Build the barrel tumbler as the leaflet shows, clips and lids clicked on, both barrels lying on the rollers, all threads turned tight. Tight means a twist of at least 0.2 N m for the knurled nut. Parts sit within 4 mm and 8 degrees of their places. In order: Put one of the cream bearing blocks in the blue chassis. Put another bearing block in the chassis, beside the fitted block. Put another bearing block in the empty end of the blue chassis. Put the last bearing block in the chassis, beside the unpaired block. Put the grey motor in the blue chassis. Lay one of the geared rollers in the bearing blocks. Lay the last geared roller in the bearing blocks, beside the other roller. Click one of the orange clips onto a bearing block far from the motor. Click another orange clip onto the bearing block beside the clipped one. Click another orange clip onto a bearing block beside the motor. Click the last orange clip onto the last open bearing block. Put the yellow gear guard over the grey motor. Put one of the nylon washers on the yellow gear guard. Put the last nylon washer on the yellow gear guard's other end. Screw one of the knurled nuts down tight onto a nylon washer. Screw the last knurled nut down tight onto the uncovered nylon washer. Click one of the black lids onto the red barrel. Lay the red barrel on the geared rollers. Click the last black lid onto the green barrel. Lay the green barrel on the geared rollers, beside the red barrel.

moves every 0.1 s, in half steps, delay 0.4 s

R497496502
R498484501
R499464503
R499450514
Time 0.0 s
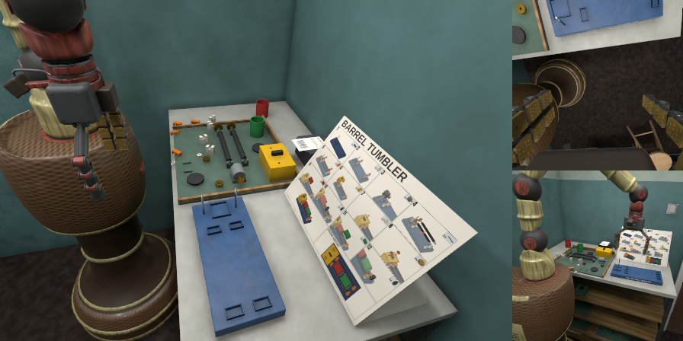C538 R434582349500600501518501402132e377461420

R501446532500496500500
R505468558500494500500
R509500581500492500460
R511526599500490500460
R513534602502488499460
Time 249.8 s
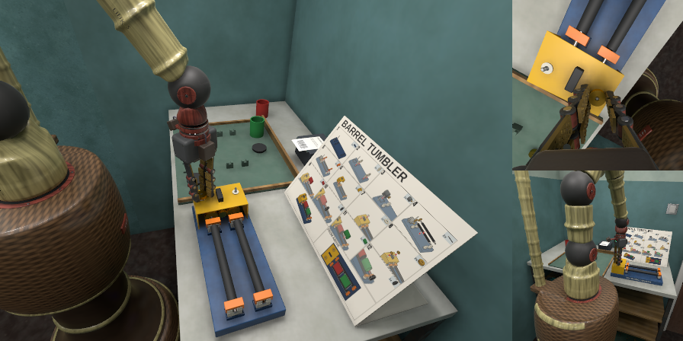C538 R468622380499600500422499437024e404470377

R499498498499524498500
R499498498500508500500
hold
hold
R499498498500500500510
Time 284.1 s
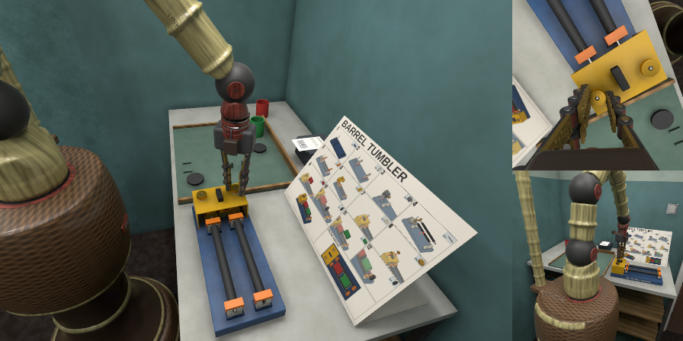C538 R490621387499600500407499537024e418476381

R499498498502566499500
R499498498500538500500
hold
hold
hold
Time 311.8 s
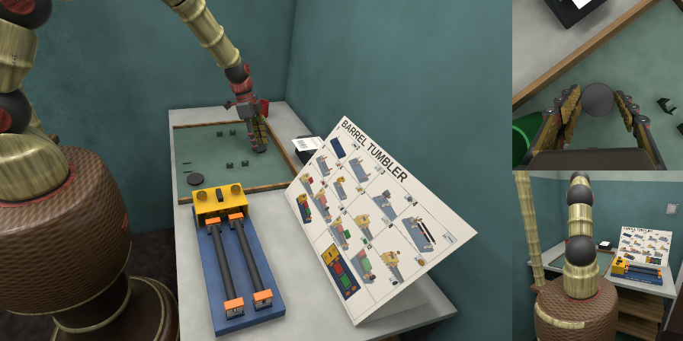C538 R508640469531595489467500406056e429500429

hold
R499474498
R499448498
R500414500
R498400504500498500500
R499406533500494500500
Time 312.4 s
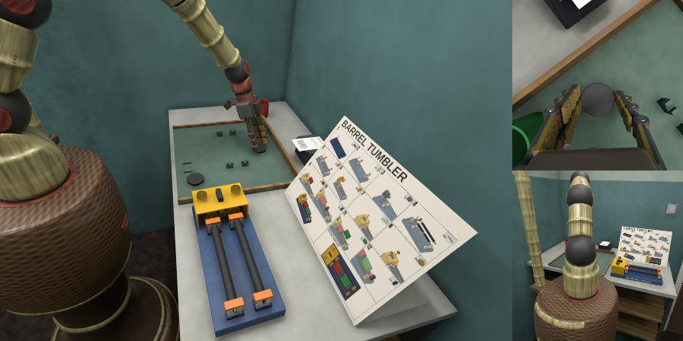C538 R508639469531595489467499406055e429499429

R501426567497488499500
R503446594497484499500
R505456605499482498500
R505460605499480498500
R504458603501478497500
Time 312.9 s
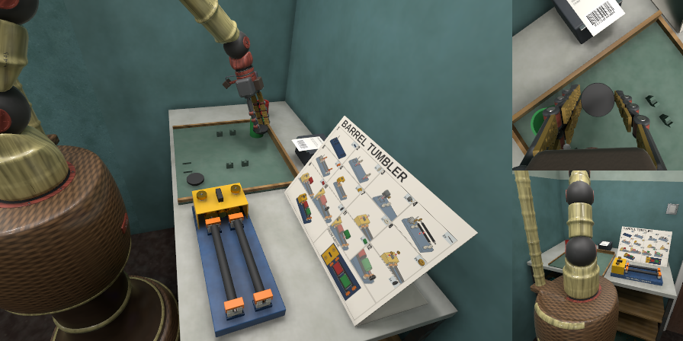C538 R509618476532594490471500404055e423490427

R503460606502478499500
R503464608502478499500
R504476610502478499500
R504486610503478501500
R504498610503476501500
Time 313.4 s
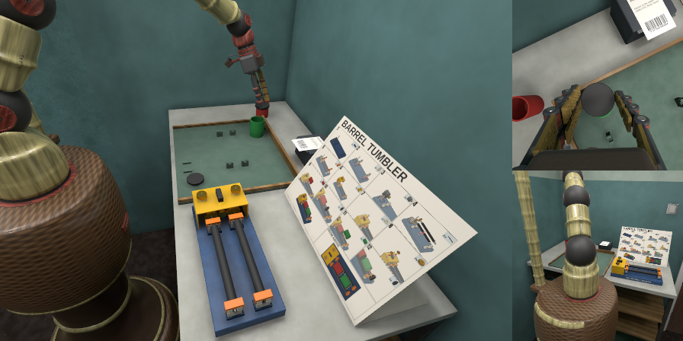C538 R510608504533594495489498401055e422496438

R505508605503476501500
R503526590503478501500
R502540569503482498500
R501544539503490498500
R498536513
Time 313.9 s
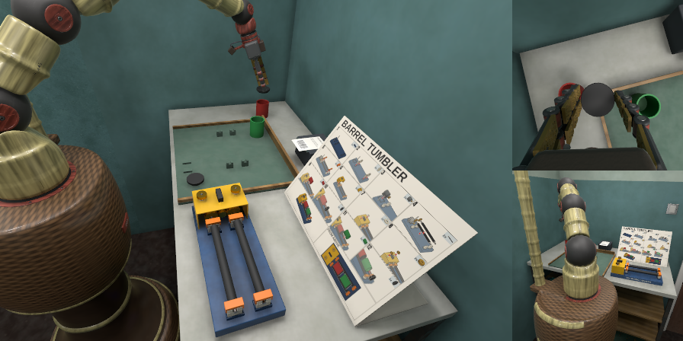C538 R512606534532595502509498400055e426512452

R498518497
hold
R498494497
R496496498500498500500
hold
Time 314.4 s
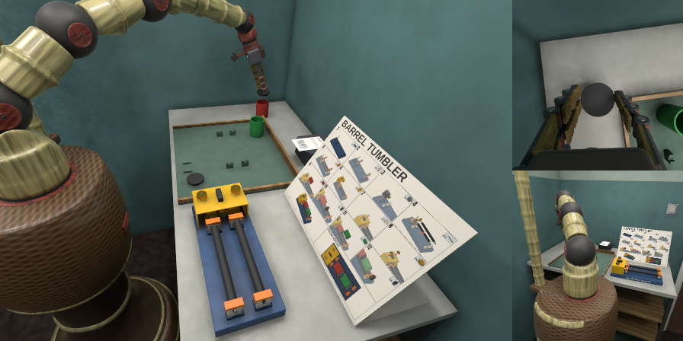C538 R512616544532594505518500402055e427524458

R498496497500500500500
hold
hold
R499508498
R497520499
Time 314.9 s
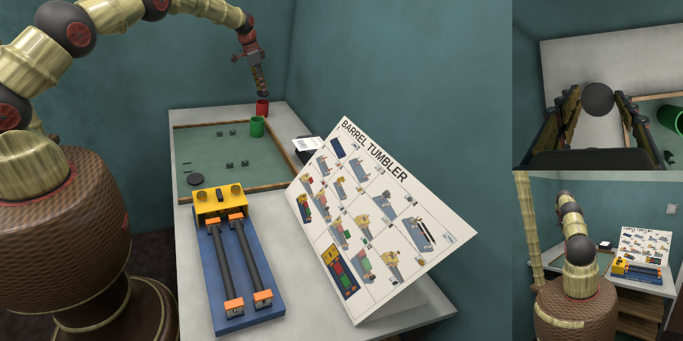C538 R512616544532594506518500402055e427524458

R498528501
R498524501
R497520499
R496516498502500499500
R495512496
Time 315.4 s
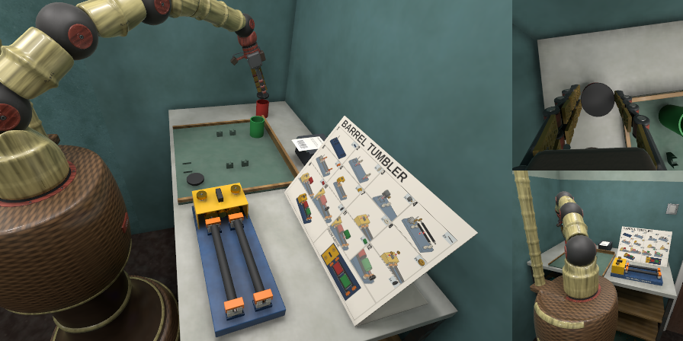C538 R513620545532595505518500402055e428527459

R497510495
R497510495
R497510495
R497512495
R496518493
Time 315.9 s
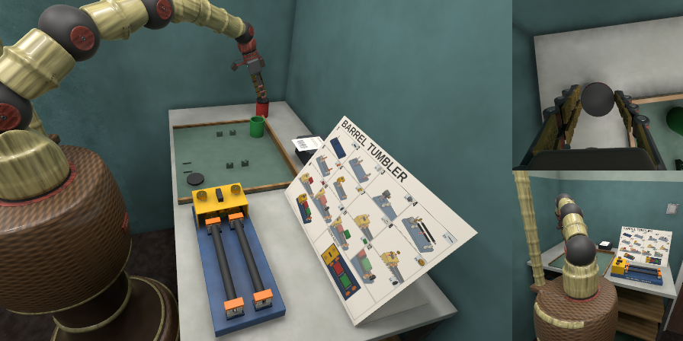C538 R512625545533594506518500402055e428529460

R496524493
R494528494
hold
R496530493
hold
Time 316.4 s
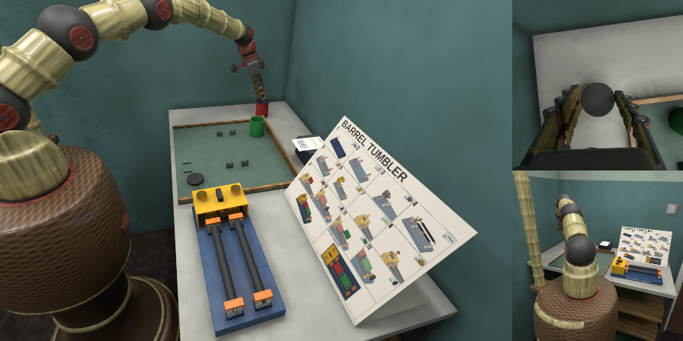C538 R513626545533594506518500402055e428530460

hold
R496520493
R497512495
R497502495
R497494495
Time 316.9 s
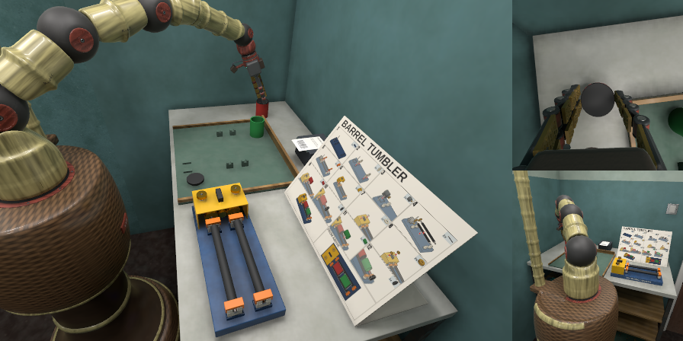C538 R513626545534594506518500402055e429531461

R497480495
R497468495
R502462496
R504472495
hold
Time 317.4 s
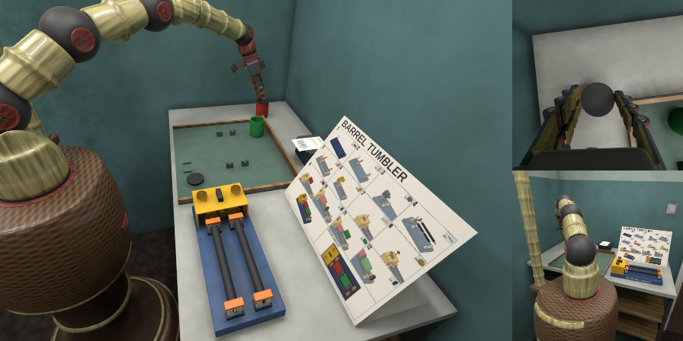C538 R513626545532594506518500402055e428530460

R501494497
hold
hold
hold
hold
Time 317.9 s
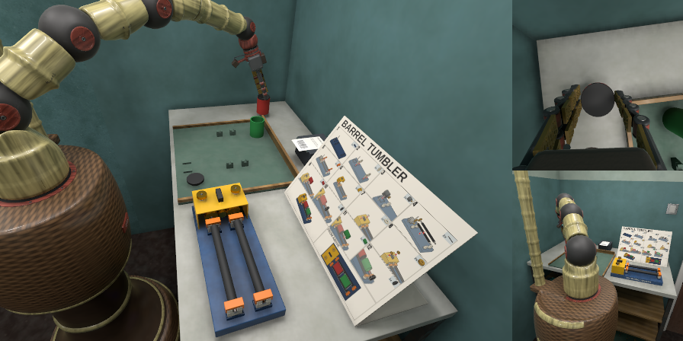C538 R514621545532594506518500402055e429528460

hold
hold
R497494495
hold
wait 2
R492508495
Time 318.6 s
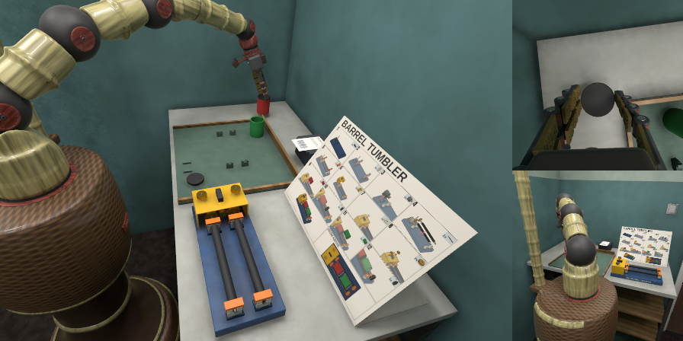C538 R514621545532594506518500402055e429528460

R488520496
R488524496
R493516497500500500512
hold
R498498497
hold
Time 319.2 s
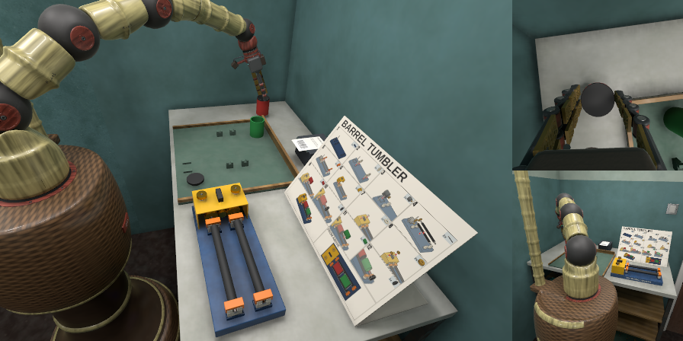C538 R513624545532594506518500402055e428529460

hold
hold
hold
hold
R497476495
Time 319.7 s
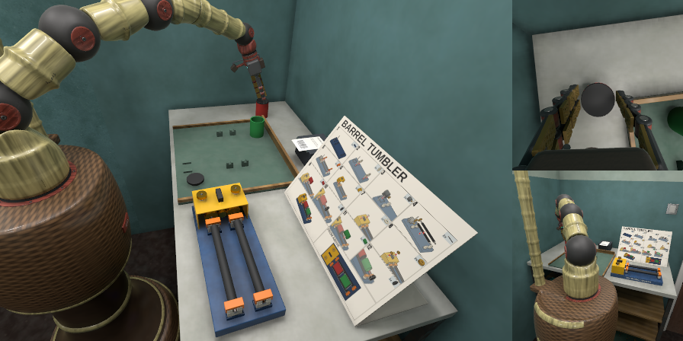C538 R512626545532594506518500402066e428530460

R497458495502502503508
R499456494508512514500
R499474491513524525500
R502490492517534536500
R502496492523540545500
R499498491526542547500
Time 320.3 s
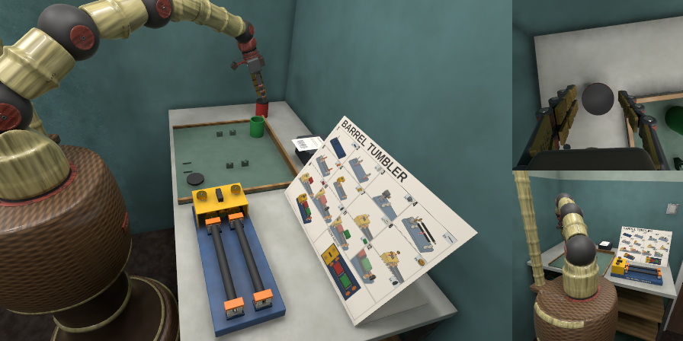C538 R512621545531595506516501401067e429527459

R497496488527544549500
R495494489527544549500
R497494488527544549500
R497496490527544549500
R498496489527546549500
